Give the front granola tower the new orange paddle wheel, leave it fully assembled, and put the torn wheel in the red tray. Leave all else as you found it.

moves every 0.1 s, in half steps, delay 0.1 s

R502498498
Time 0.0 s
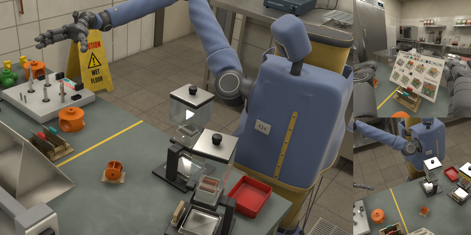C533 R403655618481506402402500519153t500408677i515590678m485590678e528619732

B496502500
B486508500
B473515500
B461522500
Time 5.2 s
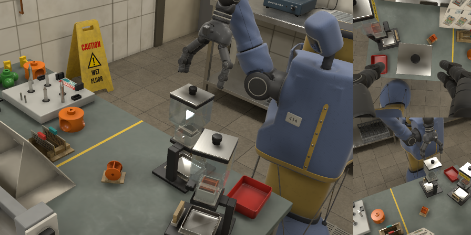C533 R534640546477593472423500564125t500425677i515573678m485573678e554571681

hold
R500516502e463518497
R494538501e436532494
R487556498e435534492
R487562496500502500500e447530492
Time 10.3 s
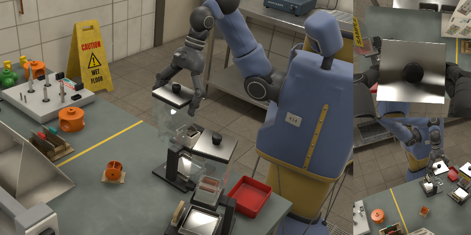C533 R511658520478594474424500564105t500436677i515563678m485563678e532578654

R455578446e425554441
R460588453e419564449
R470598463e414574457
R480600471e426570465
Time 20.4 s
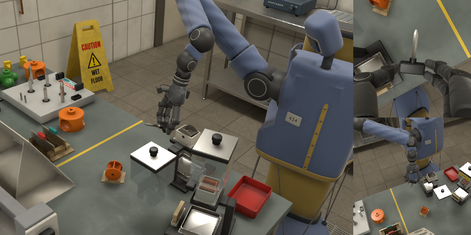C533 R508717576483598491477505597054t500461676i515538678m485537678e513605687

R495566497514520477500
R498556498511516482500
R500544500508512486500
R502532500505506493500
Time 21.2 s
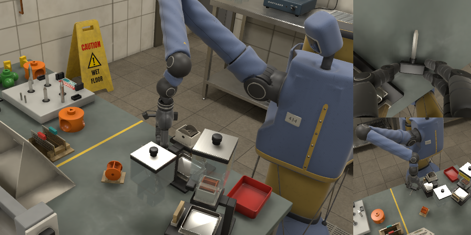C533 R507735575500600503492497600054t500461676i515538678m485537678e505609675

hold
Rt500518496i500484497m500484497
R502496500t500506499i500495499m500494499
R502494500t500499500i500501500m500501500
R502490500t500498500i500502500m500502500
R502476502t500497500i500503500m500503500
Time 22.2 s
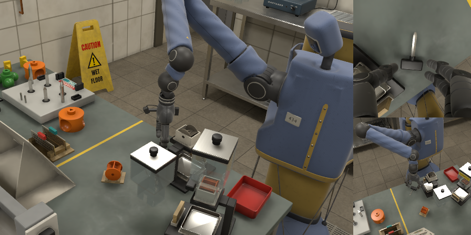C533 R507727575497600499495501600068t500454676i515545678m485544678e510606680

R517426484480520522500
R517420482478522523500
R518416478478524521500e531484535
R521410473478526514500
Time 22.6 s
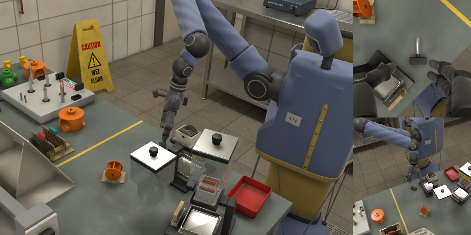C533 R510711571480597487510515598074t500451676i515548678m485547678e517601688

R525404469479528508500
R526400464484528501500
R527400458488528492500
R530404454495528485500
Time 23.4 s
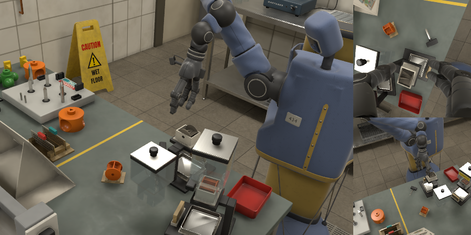C533 R521675553484598486550520584074t500451676i515548678m485547678e534581673

R537500440516520477500e488484396
R526518456515516481500e469506414
R515522475510512488500e458524441
R509516492505506493500e466522470
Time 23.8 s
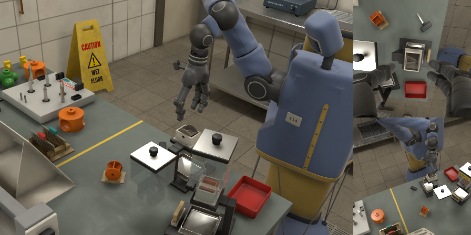C533 R528675542498600499564502577074t500451676i515548678m485547678e530580654

R506504499502502498500e484512491
hold
hold
R502516500t500504500i500496500m500496500
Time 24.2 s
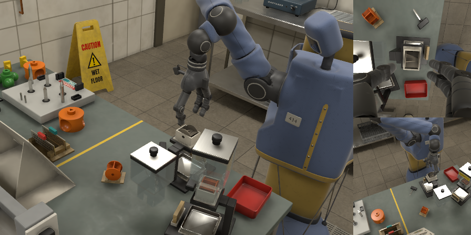C533 R528677541500600500565500576074t500451676i515548678m485547678e529581653

R500538500t500505500i500495500m500495500
R500548500t500505500i500495500m500495500
R502542502t500505500i500495500m500495500
R504532501t500505500i500495500m500495500
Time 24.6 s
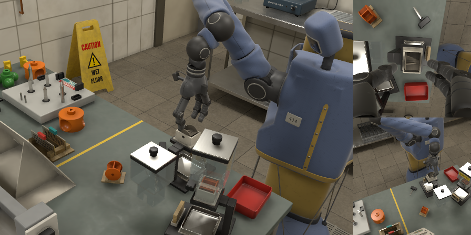C533 R528684541500600500565500576066t500456676i515544678m485543678e525583652

R504522501t500503500i500498500m500498500
R504510501t500510499i500492499m500492499
Rt500504499i500497499m500497499
Rt500499500i500499500m500499500
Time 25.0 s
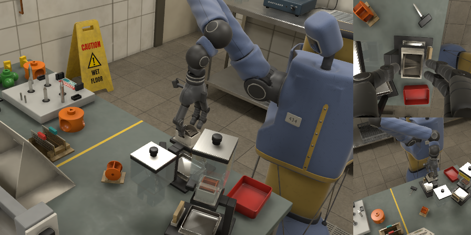C533 R528689541500600500565500576051t500464676i515537678m485537678e523585651

Rm500502501
Rt500503501i500497501m500497501
Rt500504500i500495500m500495500
Rt500505500m500495500
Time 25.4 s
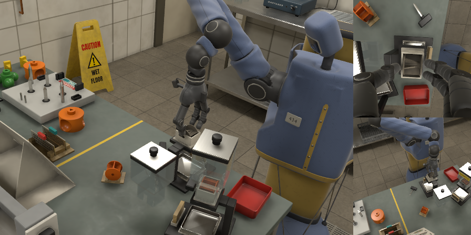C533 R528689541500600500565500576050t500464676i515536678m485535678e523585651

Rt500505500i500495500m500495500
Ri500495500m500495500
Rt500501500i500495500m500499500
Rt500502499i500498499m500497499
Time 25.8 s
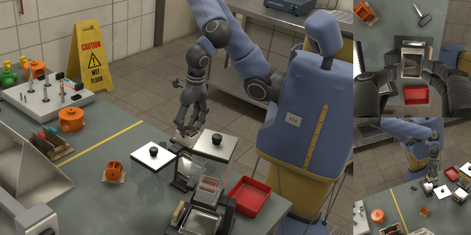C533 R528689541500600500565500576042t500467677i515531678m485531678e523585652

Rt500507498i500496498m500494498
Rt500512497i500493498m500491498
Rt500512497i500492498
Rt500512497m500491498
Ri500491498
hold
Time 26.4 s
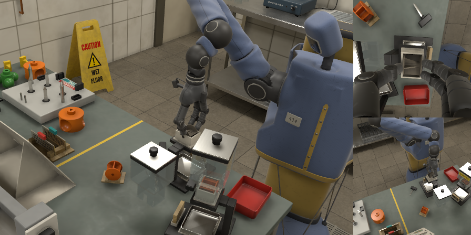C533 R528689541500600500565500576039t500469676i515530678m485530678e523585651

hold
R502480500
R502464500
R504454499e511490504
R506454501
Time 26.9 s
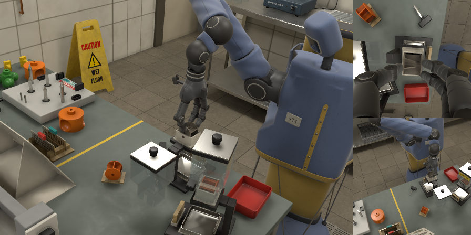C533 R528684541500600500565500576039t500469676i515530678m485530678e525583652

R511458496500502500500
R524464487498504498500
R552478472493506495500
R575492457489508494500
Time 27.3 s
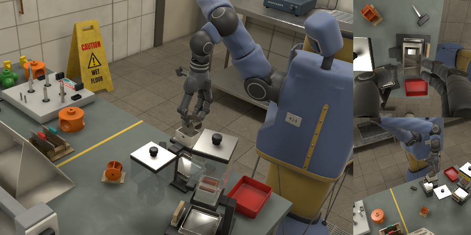C533 R533677538501600498567501574039t500469676i515530678m485530678e528581652

R592510448488510492500e452536475
R598524446488512490500e434554462
R592538448488512488500e437552461
R590546450486512489500e452544462
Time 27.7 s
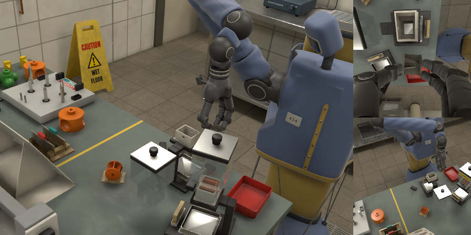C533 R552681527506599490573502568039t500469676i515530678m485530678e519588644

R591554452486512489500e458540461
R587562455488512488500e461540457
R581570456487510486500e462542452
R578574459487510486500e462544450
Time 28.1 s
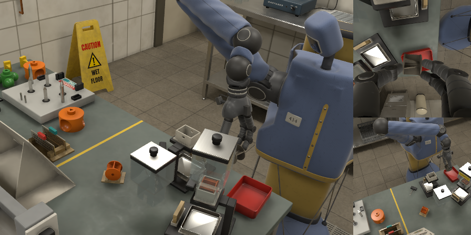C533 R570694516512597481579503562039t500469676i515530678m485530678e513594633

R572578462487512486500e463546448
R567578465488510488500e467544445
R552570476488508490500
R536552485490506492500
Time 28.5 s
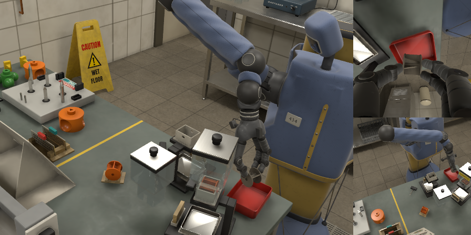C533 R583710509517595472583501555039t500469676i515530678m485530678e509601621

R519528494
R508510498
R504500499500500498500
hold
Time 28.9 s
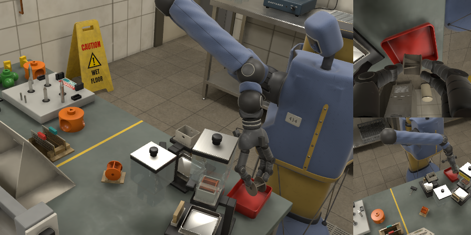C533 R585714508519593470584500554039t500469676i515530678m485530678e507603619

R500500500
R498516498
R495534497
R498542498
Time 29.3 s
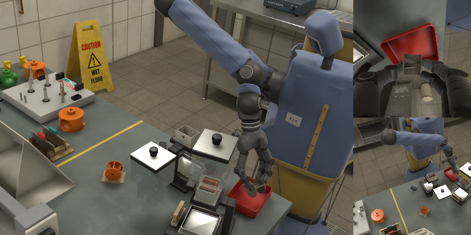C533 R584718507520593470584500554039t500469676i515530678m485530678e506605618

R500540500e482528483
R502532502e483524487
R502522500498500500500
R502510502
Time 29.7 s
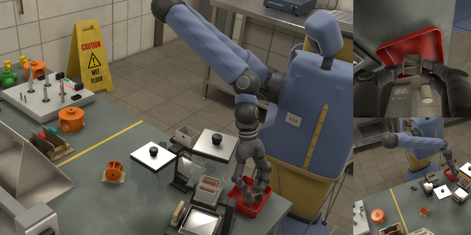C533 R584726507520593470584500554039t500469676i515530678m485530678e504608614

hold
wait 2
R504498499t500506498i500496499m500495499
Rt500499500i500499500m500499500
R502496500t500498500i500502500m500502500
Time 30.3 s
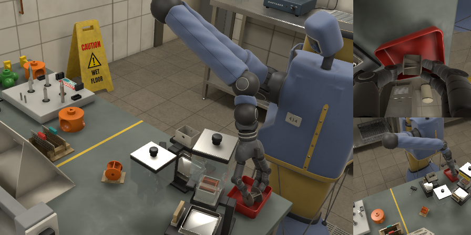C533 R584726507520593470584500554040t500468676i515531678m485531678e504608614

R502492502t500498500i500503500m500503500
R502476502t500497500i500504500m500504500
R500458500t500495500i500506500m500506500
R486442503500496508500t500495500i500504500
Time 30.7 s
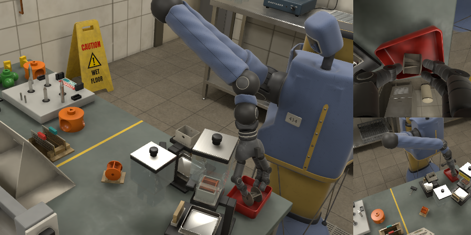C533 R584723507520593469584500554047t500465676i515534678m485534678e505606617

R467434506499492516500i500503500e521466535
R447426510501488524500e527458544
R429424512499484529500e517474544
R419424514500482531500e506488542
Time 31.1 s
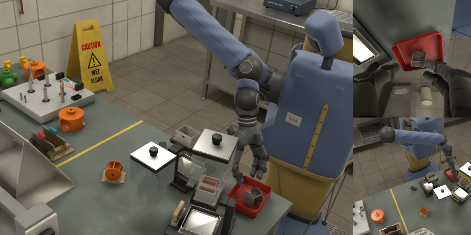C533 R575709509510595470579511560055t500461676i515538678m485538678e510599626

R416426516500482531500e508484543
R413430515500484531500e519474545
R411432515502484530500e521472545
R407440516503484528500e517480544
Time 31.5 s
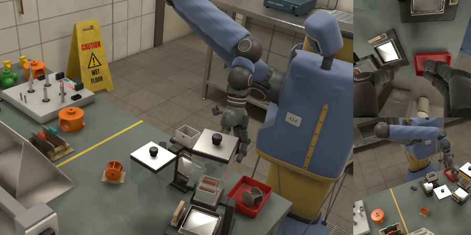C533 R556694512494595469567526569055t500461676i515538678m485538678e512595636

R403444517503482526500e513486544
R399452517505482524500e506494542
R398458520506482521500e499500539
R394468519508482519500e501502535
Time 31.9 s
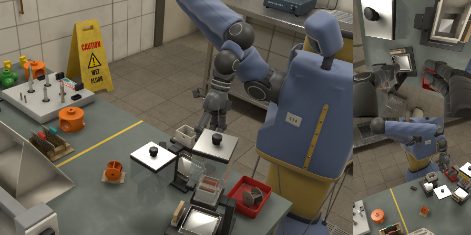C533 R535683515483594470552535578055t500461676i515538678m485538678e514593645

R392476519509482515500e504498534
R390486519510482510500
R390494519512482508500
R388508520513482506500
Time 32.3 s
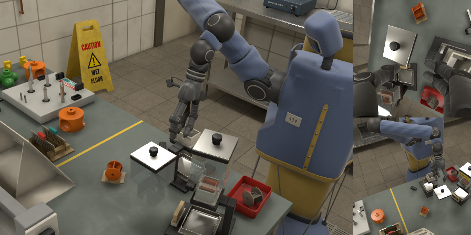C533 R512679519480594473538533586055t500461676i515538678m485538678e514594651

R389518517515480501500e477522496
R391532517516480497500e473526485
R395542516517480495500e475526474
R403554517519480492500e476524462
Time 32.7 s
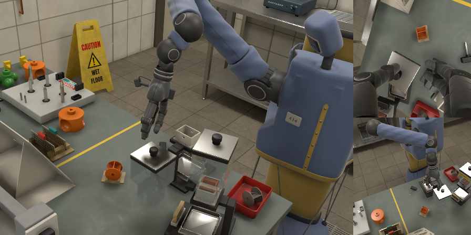C533 R488684523485597480525523594055t500461676i515538678m485538678e509598648

R411564515518480490500e478524451
R423576513520480490500e478526439
R437582510520480488500
R462574505517482491500
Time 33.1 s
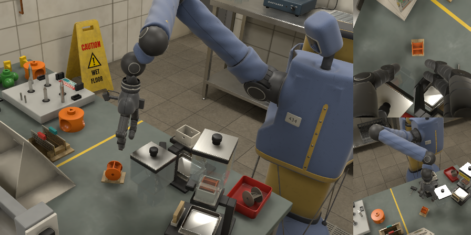C533 R470699526495600493511508599055t500461676i515538678m485538678e505603636

R482558503511488494500
R498528502506494497500
R502506500
hold
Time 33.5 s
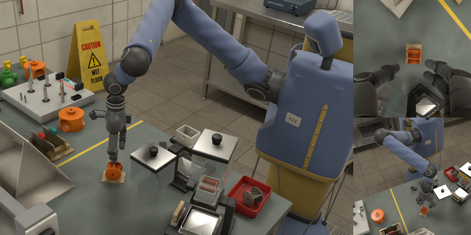C533 R466710527501600500504500600055t500461676i515538678m485538678e504605630

hold
R499514504500500502500
R495530507
R493542507501500504500
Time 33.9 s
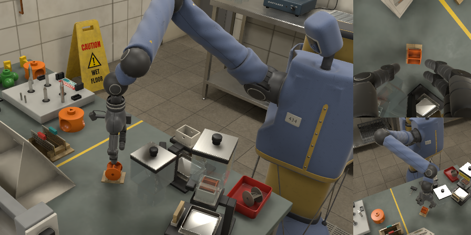C533 R466712527500600500504500600055t500461676i515538678m485538678e503606630

R495542507
R501538504
R502532502498500502500
R502524500e484522499
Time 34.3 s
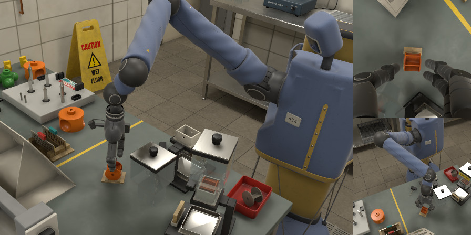C533 R464721528498600500504500600055t500461676i515538678m485538678e501609630

R502518502e485520497
R502508502e491514496
hold
hold
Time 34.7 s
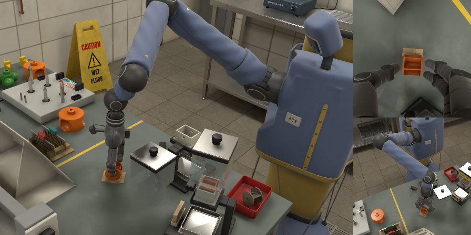C533 R464725528498600500504500600055t500461676i515538678m485538678e499611631

hold
Rt500504500i500496500m500496500
Rm500495500
Rt500505500i500495500m500495500
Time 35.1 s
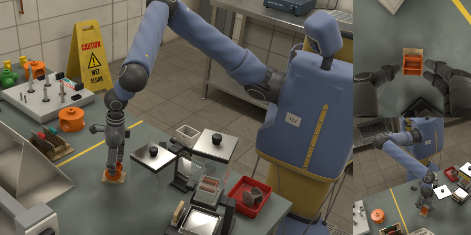C533 R464725528498600500504500600050t500464676i515535678m485535678e499611631

Rt500504500i500496500m500495500
Rt500504500i500496500m500495500
Rt500504500i500496500m500495500
Rt500499500i500496500m500499500
Rt500503499i500499500m500498499
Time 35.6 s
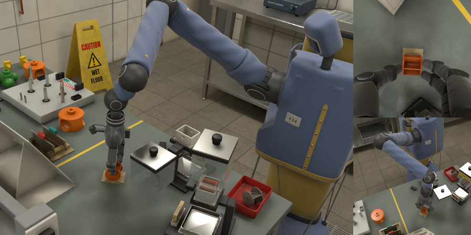C533 R464725528498600500504500600042t500467677i515531678m485531679e499611631

Rt500508498i500496499m500494498
Rt500513497i500493498m500491498
Ri500492498m500491498
Rt500512497i500491498m500490498
hold
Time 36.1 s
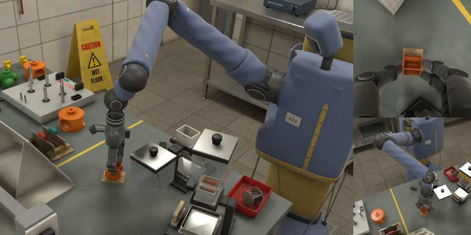C533 R464725528498600500504500600039t500469676i515530678m485530678e499611631

hold
R502480502498500502500
R504462501497502505500
R514442508490508510500
R523432514483514518500
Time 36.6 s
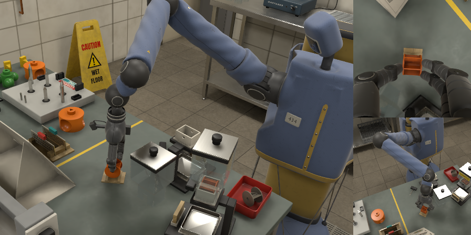C533 R465719529494600497506504600039t500469676i515530678m485530678e501608635

R537420523478518523500e504492597
R551416531478520521500
R562418537479520518500
R570420537480522514500
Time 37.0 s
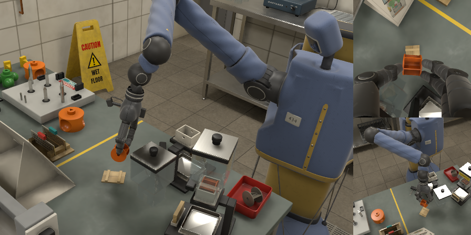C533 R474702534478596483518521596039t500469676i515530678m485530678e504606656

R578424536483522509500
R582426535488522502500
R585430530491522496500e546460540
R588436524494522491500e550454529
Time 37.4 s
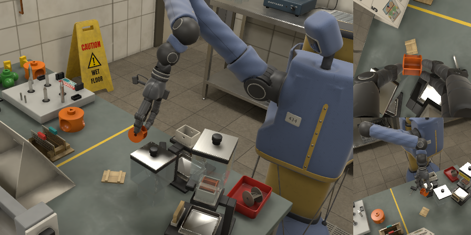C533 R490687541471593477533532589039t500469676i515530678m485530678e511600669

R595438518497522486500
R598444510501522482500
R600450503502520479500
R601458497504520479500
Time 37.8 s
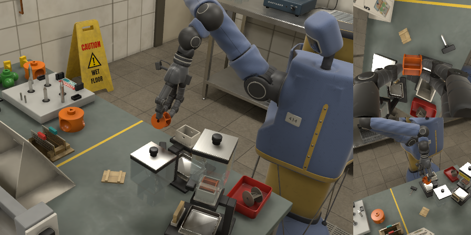C533 R511676544478595479549530582039t500469676i515530678m485530678e520591671

R598474491506520480500e517476470
R588492489507518482500
R559514491506514487500
R529526494502508491500
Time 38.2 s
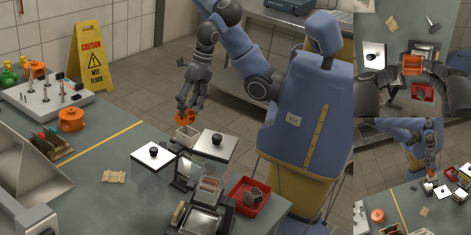C533 R528674543486598485562521575039t500469676i515530678m485530678e524586665

R512520498
hold
hold
hold
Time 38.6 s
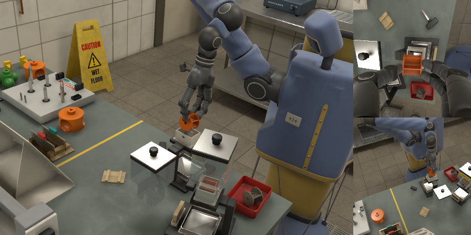C533 R529677543487598485564519575039t500469676i515530678m485530678e522587664

R504502501504500499500
R505508503506498499500
R507510503
R505508503
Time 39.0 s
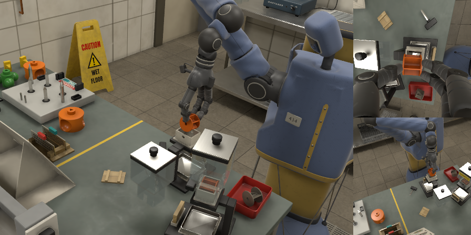C533 R530678543488599488563517576039t500469676i515530678m485530678e523587662

R507506505
R507504507
R505504503504500497500
R502508498507500493500
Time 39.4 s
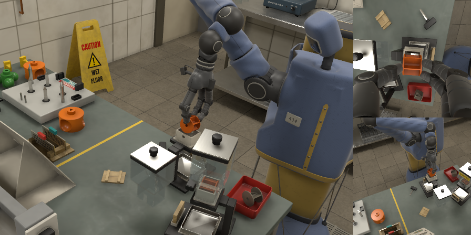C533 R530680544488599488563517576039t500469676i515530678m485530678e522587663

R496510491512500489500
R494512489516500487500
R496516491516500487500
R497520494511500492500
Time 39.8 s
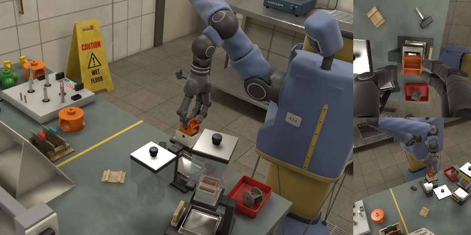C533 R529683542498600498564503577039t500469676i515530678m485530678e522586654

R498522498507500495500e481512477
R500522498
R500520498502500498500
R502512498502500500500
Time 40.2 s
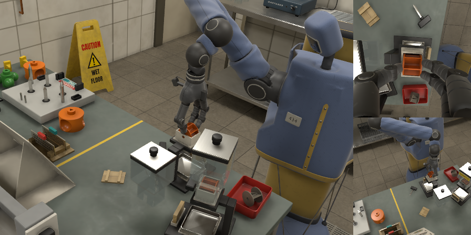C533 R528689541501600502564498577039t500469676i515530678m485530678e519588650

hold
hold
hold
R502498502t500509498i500493498m500493498
Rt500503499i500498499m500497499
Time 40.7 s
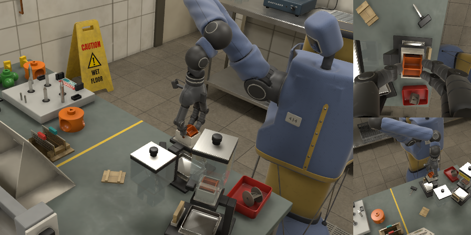C533 R528690541501600503564498577040t500468676i515530678m485530678e519588649

Rt500499500i500501500m500501500
Rt500498500i500502500m500502500
Rt500497500i500503500m500503500
Rt500496500i500504500m500504500
Rt500494500i500506500m500506500
